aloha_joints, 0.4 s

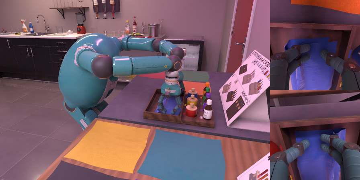R joints 104 75 -73 91 97 -88 -140, 551 -296 33, -4 0 -100, -100 0 4, 22, tips 0 -20 146, 12 19 147, -12 19 147. L joints 118 18 -74 58 -88 91 66, 547 -98 33, -3 -1 -100, 100 1 -3, 21, tips 0 20 146, 12 -18 146, -12 -18 146. Torso joints 378. Base. Camera 665 -1117 485, -30 87 -38, 95 32 -2
[2.067, 0.310, -1.298, 1.014, -1.539, 1.587, 1.153, 0.17, 0.000, 0.020, 0.146, 0.012, -0.018, 0.146, -0.012, -0.018, 0.146, 1.807, 1.307, -1.279, 1.595, 1.685, -1.536, -2.435, 0.18, 0.000, -0.020, 0.146, 0.012, 0.019, 0.147, -0.012, 0.019, 0.147, 0.378, 0.000, 0.000, 0.000]

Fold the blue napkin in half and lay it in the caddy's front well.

[2.059, 0.309, -1.303, 1.015, -1.543, 1.580, 1.152, 0.17, 0.000, 0.020, 0.146, 0.012, -0.019, 0.147, -0.012, -0.019, 0.146, 1.792, 1.308, -1.281, 1.595, 1.676, -1.522, -2.440, 0.17, 0.000, -0.021, 0.146, 0.012, 0.020, 0.147, -0.012, 0.019, 0.147, 0.378, 0.000, 0.000, 0.000]
